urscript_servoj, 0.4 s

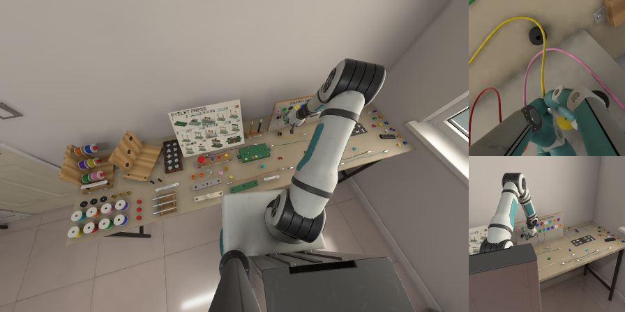R joints 27 47 98 52 21 -85, 661 -224 134, 44 9 -89, 88 16 45, 28, tips 0 28 100, 7 -1 144, 12 16 147, -12 13 145, -7 -1 145. Torso joints 789. Base. Camera 8 180 917, 48 -4 -88, -8 -100 0
servoj([0.4682, 0.8180, 1.7160, 0.9147, 0.3635, -1.4801])
rq_move(210)
set_thumb([0.000, 0.028, 0.100])
set_index([0.007, -0.001, 0.144])
set_middle([0.012, 0.016, 0.147])
set_ring([-0.012, 0.013, 0.145])
set_little([-0.007, -0.001, 0.145])
set_torso([0.789])
set_base([0.000, 0.000, 0.0000])

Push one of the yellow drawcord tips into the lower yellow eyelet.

servoj([0.4682, 0.8169, 1.7178, 0.9199, 0.3625, -1.4851])
rq_move(234)
set_thumb([0.000, 0.028, 0.101])
set_index([-0.010, 0.002, 0.133])
set_middle([0.008, 0.013, 0.144])
set_ring([-0.005, 0.009, 0.141])
set_little([0.008, 0.002, 0.135])
set_base([0.000, 0.000, 0.0002])
